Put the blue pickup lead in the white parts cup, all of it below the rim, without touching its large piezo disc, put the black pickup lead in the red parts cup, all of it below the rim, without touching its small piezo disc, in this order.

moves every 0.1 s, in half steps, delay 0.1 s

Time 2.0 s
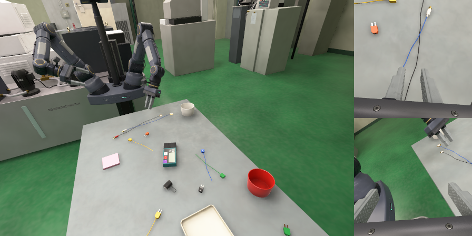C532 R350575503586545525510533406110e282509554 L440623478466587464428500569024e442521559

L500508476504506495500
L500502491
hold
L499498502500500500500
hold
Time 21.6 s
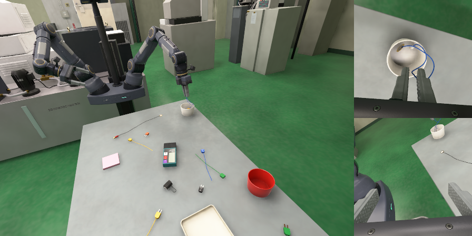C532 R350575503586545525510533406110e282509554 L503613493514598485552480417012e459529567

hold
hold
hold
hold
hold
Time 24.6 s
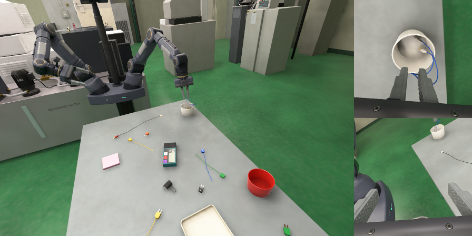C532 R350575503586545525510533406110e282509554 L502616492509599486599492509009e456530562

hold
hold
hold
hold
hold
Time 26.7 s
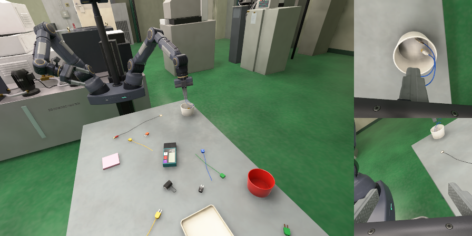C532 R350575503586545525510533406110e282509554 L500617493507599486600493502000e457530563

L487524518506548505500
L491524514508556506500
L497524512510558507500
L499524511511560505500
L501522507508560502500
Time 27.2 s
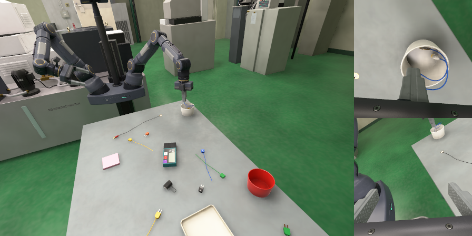C532 R350575503586545525510533406110e282509554 L498624496496600492590500456000e462535563

L504524506508564502500
L505524504506564501500
L505524503506558501500
L504516502505544498500
L501510503503530499500
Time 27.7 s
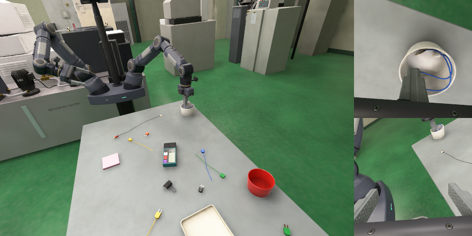C532 R350575503586545525510533406110e282509554 L500630497493600502554506416000e466543559

L499504502500516500500
L501500503
hold
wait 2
L496502500502498501500
L493508497504496502500
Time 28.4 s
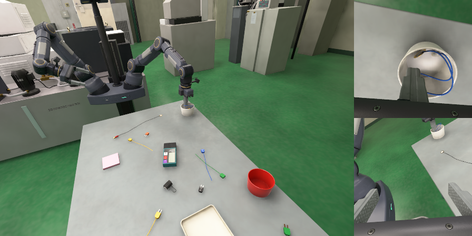C532 R350574503586545525510533406110e282509554 L500632497494600504545506411000e466545558

L490514493504496502500
L490520493503498504500
L491522496500506504500
L495522497498514504500
L496520498498516504500
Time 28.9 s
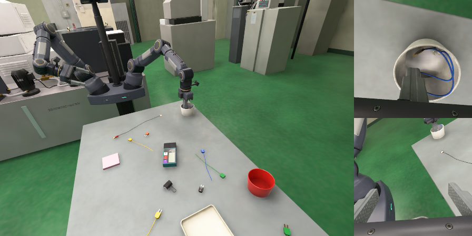C532 R350575503586545525510533406110e282509554 L498636496491599506546510412000e467548555

L498514499499512502500
L498508499499508502500
hold
hold
hold
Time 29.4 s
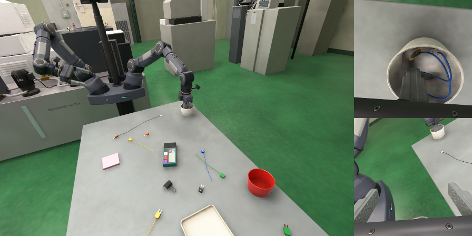C532 R350575503586545525510533406110e282509554 L498640495489599506537510408000e468551554

hold
hold
hold
hold
hold
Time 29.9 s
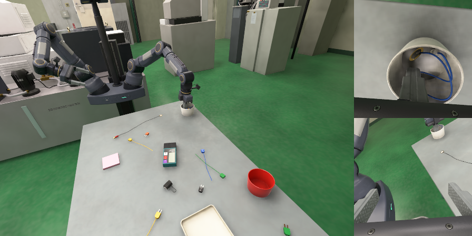C532 R350575503586545525510533406110e282509554 L498640495489599506537510408000e468551554

L500500500
L501504498
L501506498
L500506500498500499514
L500502500
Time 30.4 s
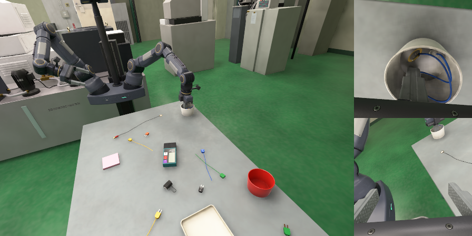C532 R350575503586545525510533406110e282509554 L498640494489599506537510408000e468552554

hold
hold
hold
hold
hold
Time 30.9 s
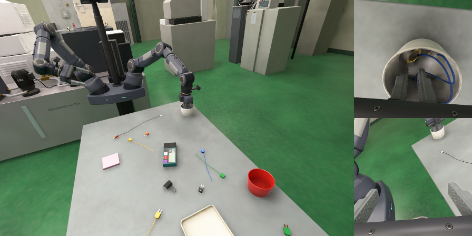C532 R350575503586545525510533406110e282509554 L499641494490599505537509408014e468552554

hold
hold
L502494501499500497500
L507490499496500494500
L511478496493498490500
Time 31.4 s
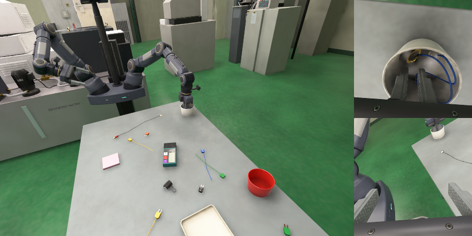C532 R350575503586545525510533406110e282509554 L499641494490599505537509408014e468552554

L511468496494498489500
L508468497494500489500
L505478498495500491500
L503488499
hold
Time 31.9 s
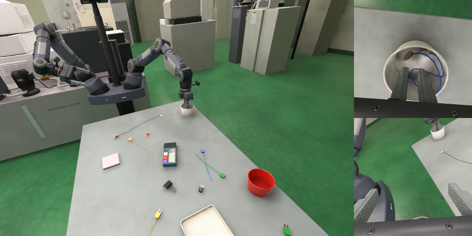C532 R350574503586545525510533406110e282509554 L501635493499600500538501408014e466546556

hold
hold
L499484502497500496495
L501468498492500494486
L505456494486498493500
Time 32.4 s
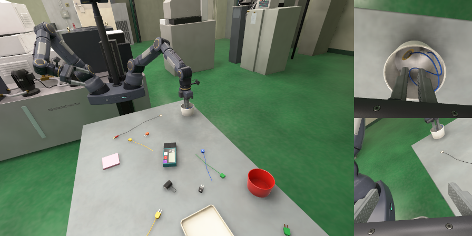C532 R350575503586545525510533406110e282509554 L502633493501600499538498408013e466545557

L509456486482496492500
L515468476476494489500
L519488469476494489500
L514512480486496493500
L504526491
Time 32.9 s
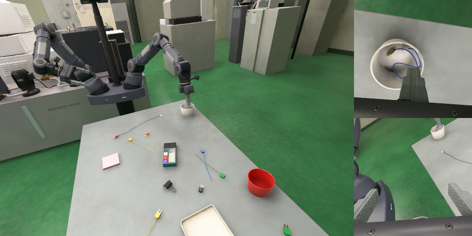C532 R350574503586545525510533406110e282509554 L505626487509598481541479411000e465539562

L500534500498500499500
L498532504
L497532505
L496532505
L496528503
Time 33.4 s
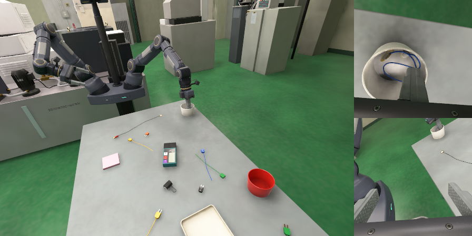C532 R350574503586545525510533406110e282509554 L506635487510597480541478412000e466542561

L498516504
L497490505
L497464507
L495442506
L494432508
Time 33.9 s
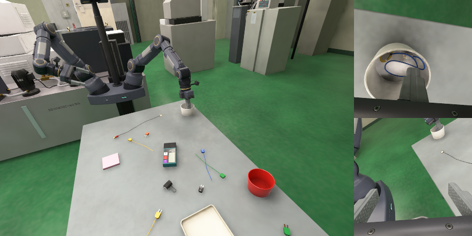C532 R350574503586545525510533406110e282509554 L505633488510597480541478412000e466542561

L491422515504500497500
L487422523507500494500
L488432525507498494500
L490448522507498494500
L494470513
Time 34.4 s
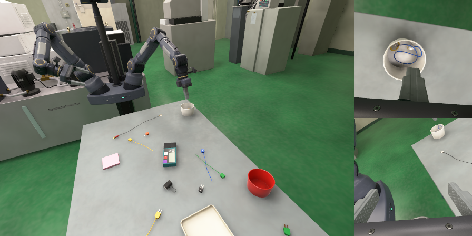C532 R350575503586545525510533406110e282509554 L503615492514598484541480411000e461532566

hold
hold
hold
L500502500496480503500
L503508499493458506500
L506512496489436508500
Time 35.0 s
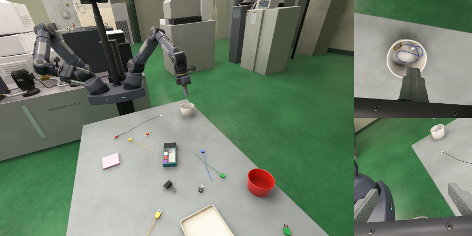C532 R350575503586545525510533406110e282509554 L503613493515598485545480413000e459530567

L509514495488424512500
L507518494485414513500e501510485
L507518494485410513500
L508516497486412511500
L509516495486414511500
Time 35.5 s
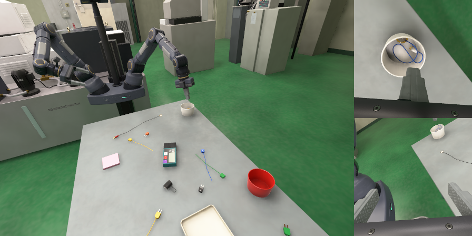C532 R350575503586545525510533406110e282509554 L505618491515598485592480465000e458531563

L507518494485414513500
L509518495485410513500
L507522494485412513500
L505526494488420512500
L503530495489436508500
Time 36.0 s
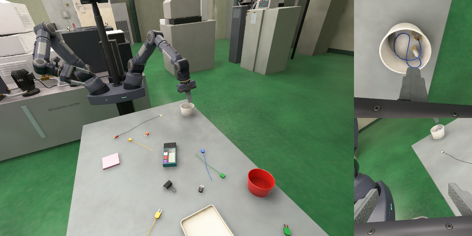C532 R350575503586545525510533406110e282509554 L507623490516597485589492544000e457534557

L503530495492456507500
L501526498496476505500
L500522500497490501500
L497522501
L496522503
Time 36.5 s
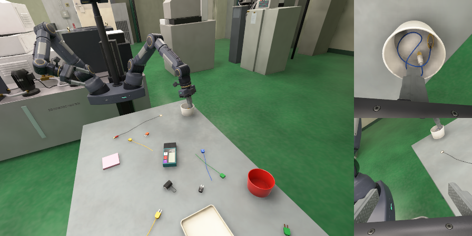C532 R350575503586545525510533406110e282509554 L508631488516597485568500573000e456537553

L498522504
L498522504
L498516504
L496506503
L493490506
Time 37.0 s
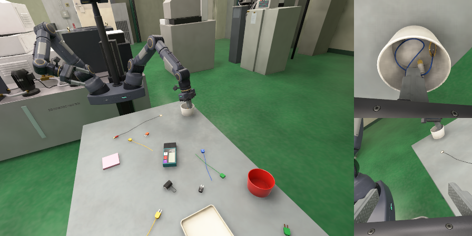C532 R350575503586545525510533406110e282509554 L508637488517597485568500573000e457540551

L491472509
L490450511
L489436510500498500500
L486428511497492501500
L484428515495486502500
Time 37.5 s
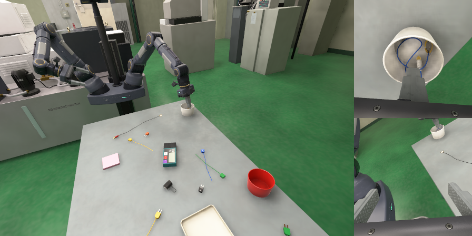C532 R350574503586545525510533406110e282509554 L506628490517597485568500573000e455534555

L483436517494482504500
L484450515494482504500
L490472507
L496488503
hold
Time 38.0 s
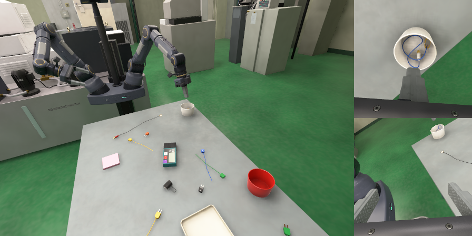C532 R350574503586545525510533406110e282509554 L503614493517597482558505581000e450525561

hold
L487496499500494500510
L472490494500486500500
L449486487501474503500
L429488482499462506514
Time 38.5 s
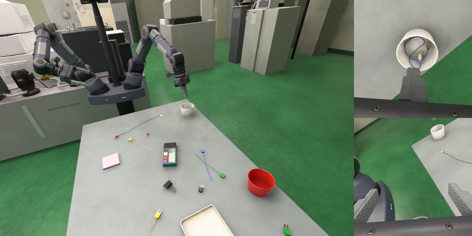C532 R350575503586545525510533406110e282509554 L500614492517597483554505584000e449525561

L410494475498454514500
L404504473497450521500
L396514471495444529500
L393520470493442534504
L391522469492442536500
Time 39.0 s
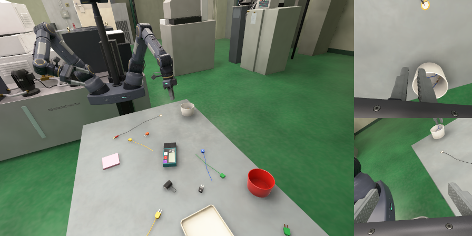C532 R350575503586545525510533406110e282509554 L478614486509599487514512598014e440522556

L390522466492440536500
L386522464492438536500
L390520466492440536504
L394520466492442536500
L403518468491446533500
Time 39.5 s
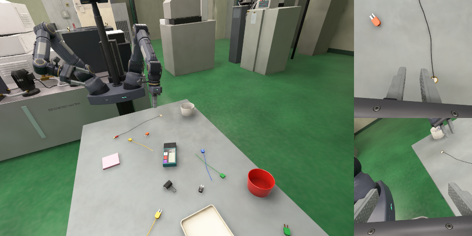C532 R350575503586545525510533406110e282509554 L448620477486597479456513589022e435522552

L408518470492448532500
L418514473494454528500
L439510480494466522500
L461506488496478514503
L482502496
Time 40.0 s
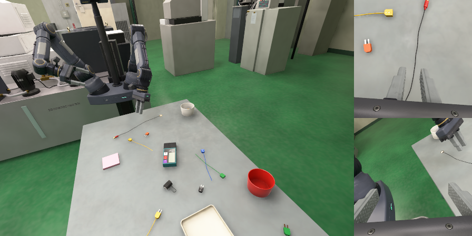C532 R350575503586545525510533406110e282509554 L426624469474590464421501562022e431522550

L494498499499498502500
hold
hold
hold
hold
L497512496506500496500
